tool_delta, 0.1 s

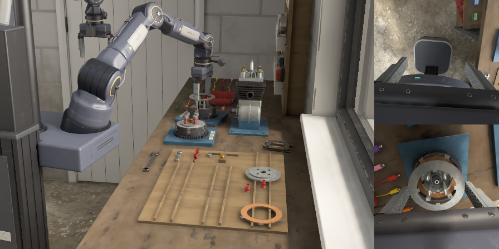R 65 560 2102, 0 100 0, -42 0 -91, 106. L -347 377 1996, 0 100 0, 94 0 -33, 110. Base. Camera 668, 0 31 95, 100 0 0

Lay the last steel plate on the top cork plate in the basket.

R500500516500500500490 L500500500500500500500 B500500500
